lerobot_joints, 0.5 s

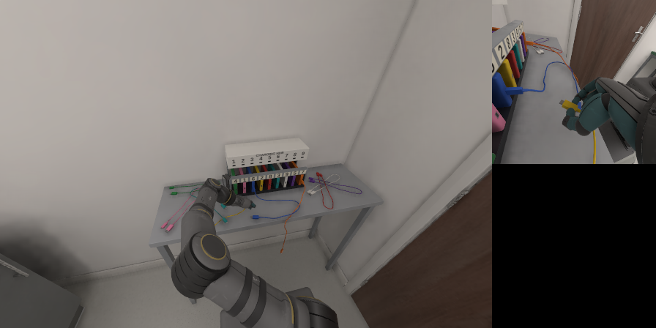R joints -65 57 -63 88 4 71 149, 504 31 916, 42 -31 -85, -61 -79 -2, 3, tips 15 28 90, 15 49 91, 6 38 53. Torso joints 516. Base. Camera 25 142 1504, 79 -17 -59, -21 -98 0
{"j1.pos": -65.0, "j2.pos": 57.2, "j3.pos": -63.1, "j4.pos": 88.4, "j5.pos": 4.2, "j6.pos": 71.3, "j7.pos": 148.6, "grip.pos": 4, "thumb_x.pos": 15.0, "thumb_y.pos": 27.6, "thumb_z.pos": 90.2, "index_x.pos": 15.2, "index_y.pos": 49.1, "index_z.pos": 91.5, "middle_x.pos": 5.6, "middle_y.pos": 37.6, "middle_z.pos": 52.6, "t1.pos": 515.7, "forward.pos": 0.0, "left.pos": 0.0, "turn_left.pos": 0.0}

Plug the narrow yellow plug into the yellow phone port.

{"j1.pos": -59.7, "j2.pos": 38.8, "j3.pos": -62.2, "j4.pos": 100.9, "j5.pos": 7.3, "j6.pos": 51.2, "j7.pos": 130.5, "grip.pos": 0, "thumb_x.pos": 16.4, "thumb_y.pos": 34.5, "thumb_z.pos": 87.2, "index_x.pos": 17.2, "index_y.pos": 40.9, "index_z.pos": 87.4, "middle_x.pos": 5.6, "middle_y.pos": 37.7, "middle_z.pos": 52.5, "t1.pos": 515.7, "forward.pos": 0.0, "left.pos": 0.0, "turn_left.pos": 0.0}
